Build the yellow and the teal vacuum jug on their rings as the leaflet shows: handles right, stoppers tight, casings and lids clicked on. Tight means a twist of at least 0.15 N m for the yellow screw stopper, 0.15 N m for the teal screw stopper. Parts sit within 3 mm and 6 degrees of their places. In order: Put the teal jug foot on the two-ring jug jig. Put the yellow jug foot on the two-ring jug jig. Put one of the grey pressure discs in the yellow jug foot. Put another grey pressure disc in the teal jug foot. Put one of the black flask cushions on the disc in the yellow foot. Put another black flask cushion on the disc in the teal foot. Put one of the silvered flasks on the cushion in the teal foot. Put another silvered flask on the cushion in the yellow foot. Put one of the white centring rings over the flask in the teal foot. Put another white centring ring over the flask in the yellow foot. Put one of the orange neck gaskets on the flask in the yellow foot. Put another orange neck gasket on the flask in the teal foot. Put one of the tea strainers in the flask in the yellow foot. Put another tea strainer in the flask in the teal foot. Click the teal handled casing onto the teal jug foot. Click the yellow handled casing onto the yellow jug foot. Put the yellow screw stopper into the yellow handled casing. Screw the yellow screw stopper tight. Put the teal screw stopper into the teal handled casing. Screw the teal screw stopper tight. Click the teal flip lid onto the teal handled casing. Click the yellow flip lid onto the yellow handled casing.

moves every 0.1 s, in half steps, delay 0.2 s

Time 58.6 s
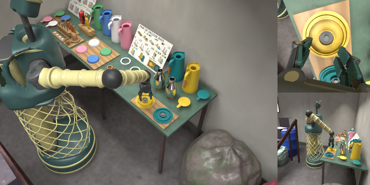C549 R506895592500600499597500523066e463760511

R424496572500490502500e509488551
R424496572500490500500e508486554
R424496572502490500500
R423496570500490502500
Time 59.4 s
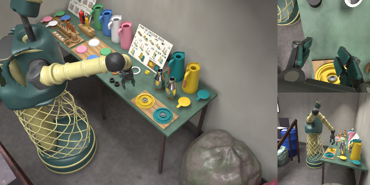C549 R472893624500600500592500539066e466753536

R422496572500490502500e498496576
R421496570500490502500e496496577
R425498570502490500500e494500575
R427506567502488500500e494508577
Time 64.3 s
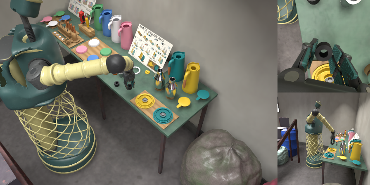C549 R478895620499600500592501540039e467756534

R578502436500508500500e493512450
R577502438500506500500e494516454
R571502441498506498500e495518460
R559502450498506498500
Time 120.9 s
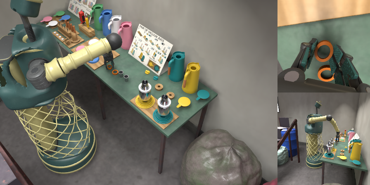C549 R429908695500600500595500532043e457774608

R532410460e513440436
R542424448e514446425
R551438436e517456417
R558450428e518466412
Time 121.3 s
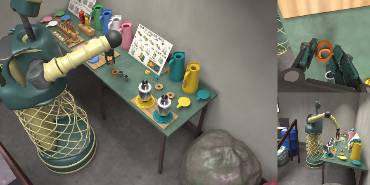C549 R434889688500600501595500532043e459761597

R561460423e517472408
R563464421498500500500e513476409
R564464418e510478406
R562464419e506480407
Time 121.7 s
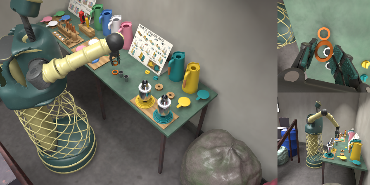C549 R447878673500600501595500532043e462752578

R563464421498502500500e503480409
R561466421e499484412
R561464423e495484413
R563464421e493486411
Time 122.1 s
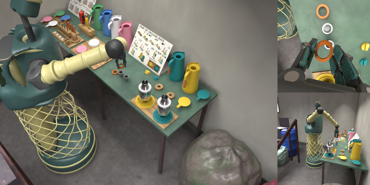C549 R461870655500600500595500531043e464747557

R563464421e489488414
R561464421e486488419
R561464423e485492421
R561464423e485496423
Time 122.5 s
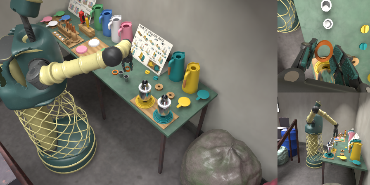C549 R475862637499600500595500531043e463744537

R561466423e484498426
R563464421e481496431
R561464421e479498433
R561464423e478500437
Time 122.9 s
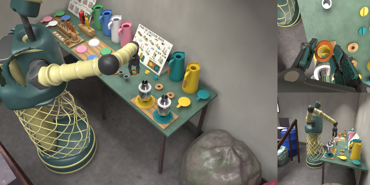C549 R489854620499600500595501531043e459743519

R561470425e482504445
R558478426e483506450
R545500443e490510465
R527518463e500518482
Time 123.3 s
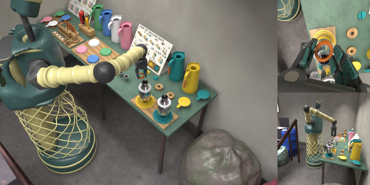C549 R502847603499600500595501531043e455744504

R513518485e503510493
R503506497
hold
hold
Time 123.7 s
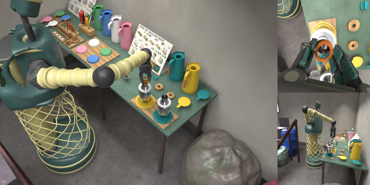C549 R508850596499600500595501531043e454747499

hold
R500500502
R501500504
hold
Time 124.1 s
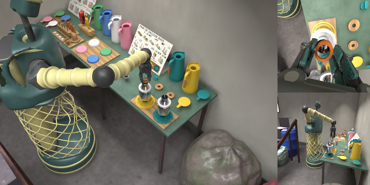C549 R508850596499600500595501531043e454746499

hold
hold
R498508498
R495518497
R496520499
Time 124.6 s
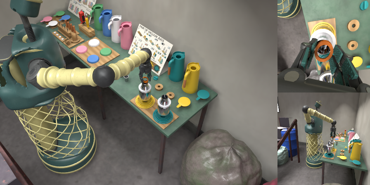C549 R508850597499600500595501531043e454746500

R500516500
R500508500
hold
hold
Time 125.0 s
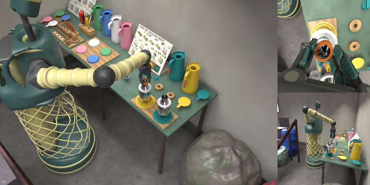C549 R507854596499600500595501531043e455748500

hold
R500500500500500500519
hold
hold
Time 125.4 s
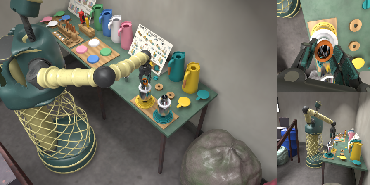C549 R507854596499600500595501531043e455748500

hold
R498498502
R498490502
R500480500
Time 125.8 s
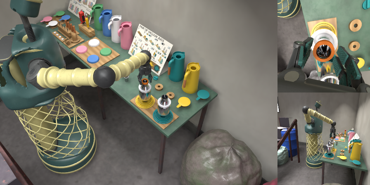C549 R507854596499600500595501531062e455748500

R500484500
hold
hold
hold
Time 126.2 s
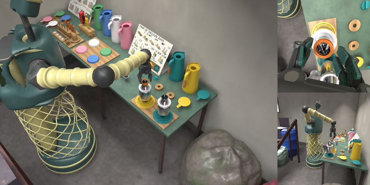C549 R507851596499600500595501531062e454746500

R495474505500498500510e495494495
R489450515500496500500e489482498
R470460541500494498500e498480517
R449488568500492500500
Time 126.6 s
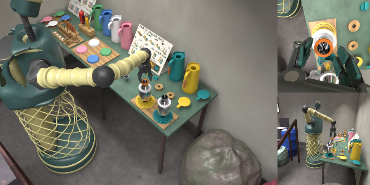C549 R507848597499600500595501532068e453746499

R443520576500492500500
R443542576500494500500
R440552574500494500500e526510564
R443552576500494500500e526516564
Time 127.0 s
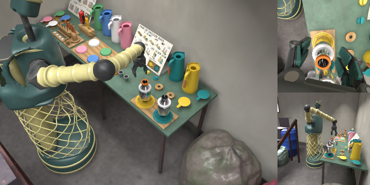C549 R496847610500600500593500537072e454742506

R443550578500494500500e525516568
R441550578500494502500
R443548578502494500500
R443550576502494500500e519518578
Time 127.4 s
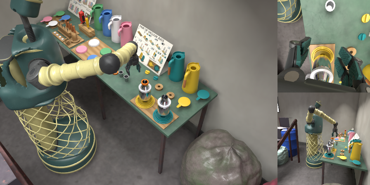C549 R484859627500600499591500541072e460744522

R442550574502494500500e519524576
R442550574500494500500e516526581
R441550576500494500500
R441550576502494500500
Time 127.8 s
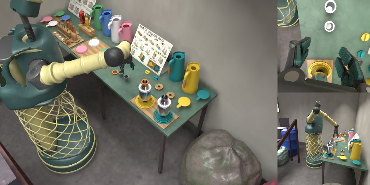C549 R471870644500600500589500545072e464748540

R443550576502494500500e506530585
R444550574500494500500e504536585
R442550574500494502500e500536586
R442550574502494500500e496536585
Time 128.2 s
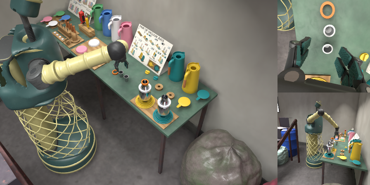C549 R458881660500600499587500549072e466754560

R446554571502496500500e494540583
R451558564502494500500e491542580
R467556544e494540557
R480548523500496500500e497536535
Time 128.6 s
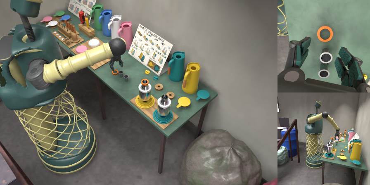C549 R446893676500600499585501553072e465763580

R494526510
hold
hold
hold
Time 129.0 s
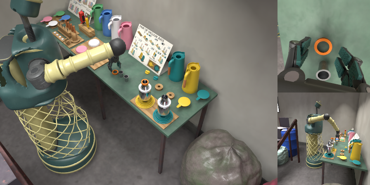C549 R442901681500600499584501555072e464770589

hold
hold
R501500496
hold
hold
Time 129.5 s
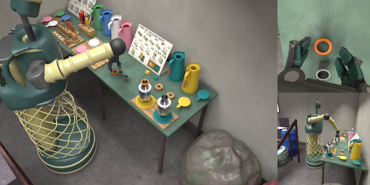C549 R442901681500600500584500555072e464770589

hold
R500524498
R500546498
R500550500e504534507
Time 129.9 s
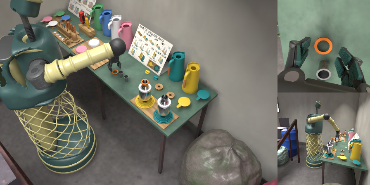C549 R442902681500600500584500555072e464770589

R500540500e503530505
R500520498
R498506500
R498500502502500500500
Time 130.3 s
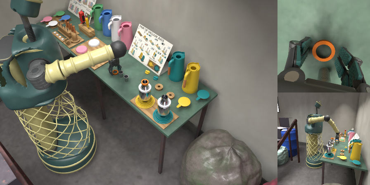C549 R442912680500600499584501555072e465776591

hold
hold
R498500500500500500471
hold
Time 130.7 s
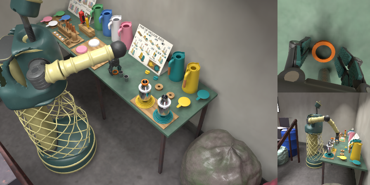C549 R442912680500600500584500555072e465777591

hold
hold
R500500500500500500497
hold
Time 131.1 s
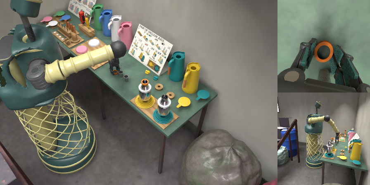C549 R442912680500600500584500555044e465777591

hold
hold
R500472500500502500500
R500440498e499460484
R503414495500504500500e499444469
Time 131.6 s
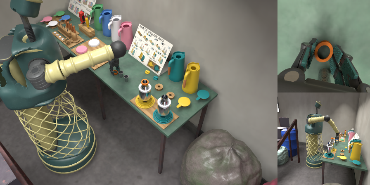C549 R442912680500600500584500555042e465777591

R508404490500508500500e498438462
R517400482500510500500e498434451
R524402470498510500500e499436439
R534408458498508502500
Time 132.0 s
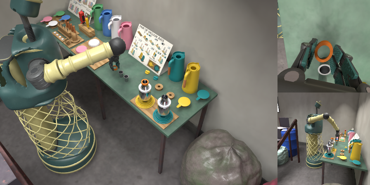C549 R443895679500600501586499552042e464765585

R542418448498508502500
R552430438500510500500e500458416
R557442432500508500500e501470412
R563454425498508500500e499476410
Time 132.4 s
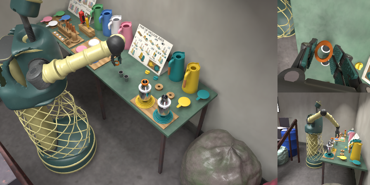C549 R450875671500600500589500546042e464751571

R566464420498508500500e499486410
R566468418498508500500e497488411
R566468418498508500500e491486414
R565472420500508500500e490490418
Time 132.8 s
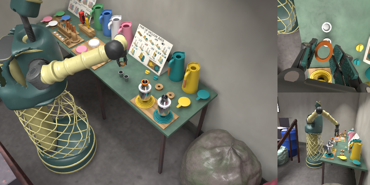C549 R463864655500600500592500540042e464746551

R565470420500508500500e488494419
R566470420498506500500e487496423
R565472420498506500500e484496428
R565470422500508500500e483496432
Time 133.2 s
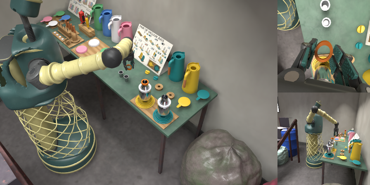C549 R478857637500600501594500534042e462744531

R565468420500508498500e481498432
R565470420498508498500e482500436
R565472420498508500500e483502442
R565472420498508500500e482502447
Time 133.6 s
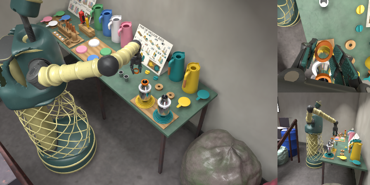C549 R493851619500600501596500529042e458744515

R565470420500508500500e481502449
R563470423500506500500e482502455
R565468420498506498500e483504459
R563470421498508498500e486508462
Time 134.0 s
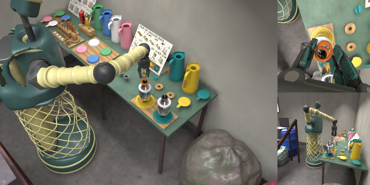C549 R507844602499600501597501523042e454745502

R565470420500508498500
R565470422500506498500
R565472422498508500500
R565486422498508500500e496514480
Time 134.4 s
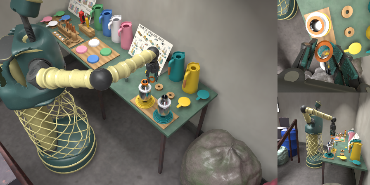C549 R522838584500600501598500518042e450746493

R563504423500510498500e500524480
R551540436500510498500e506528489
R537566455498510498500e514536497
R520570477498508498500
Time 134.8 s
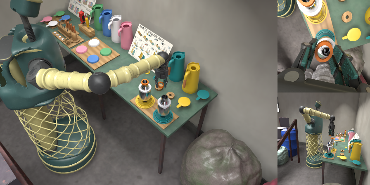C549 R536835567499600501599500512042e449749489

R507558492
R500532500500502498500
hold
R498498502
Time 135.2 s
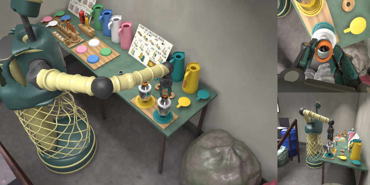C549 R542849560499600500600501506042e452756488

R499500504500500500500
hold
R498508502
R500516502
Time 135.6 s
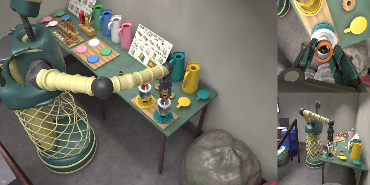C549 R542850560500600500600500506042e452756489

R500518502
R500514502
R498508500
hold
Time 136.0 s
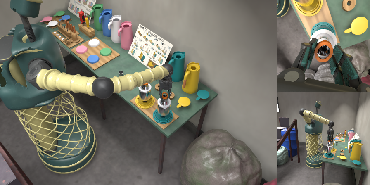C549 R542853560500600500600500506042e453757489

hold
hold
hold
hold
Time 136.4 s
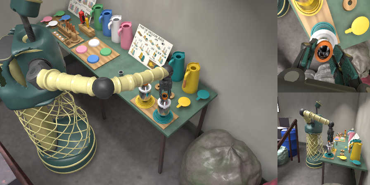C549 R542854560500600500600500506042e453757489

R498498502
hold
R498498502
hold
hold
R498500502500500500519
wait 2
R500498500
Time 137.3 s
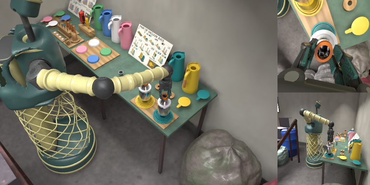C549 R542854560500600500600500506045e453757489

R500496500
R500488500
R498482500
R498486500
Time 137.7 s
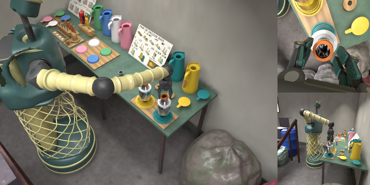C549 R542854560500600500600500506061e453757489

hold
hold
hold
R498498502500510500508e502504500
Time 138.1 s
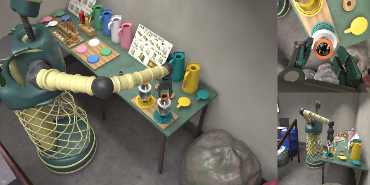C549 R542851560500600500600500506061e452756489

R498498502500520500500e500502500
R500500500500526500500
R500500500500532500500
R500498502500536500500
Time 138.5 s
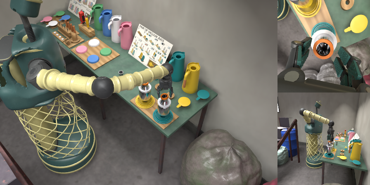C549 R542851560500600500600500498070e453756489

R500498502500536500500
R500498502500536500500e500498502
R500500498500536500500
R500502500500536500500
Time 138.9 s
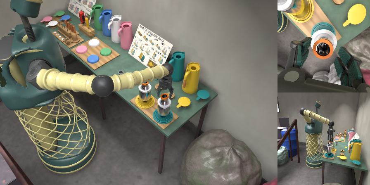C549 R542851560500600500596500472069e452754491

R500500502500536500500
R498500502500534500500
R500502500500532500500
R500510500500526500500
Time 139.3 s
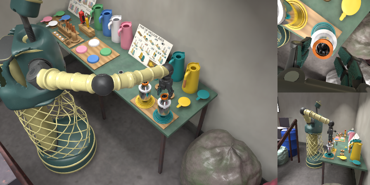C549 R542852560500600500584500446069e453753492

R500518500500516500500e504510499
R500524500
R500526500500502500500
R498516502
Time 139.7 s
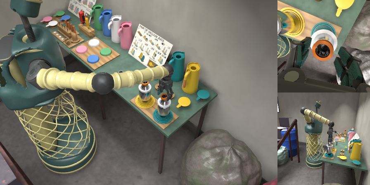C549 R542854560499600500573500431069e453752493

hold
hold
hold
R500498500500500500485
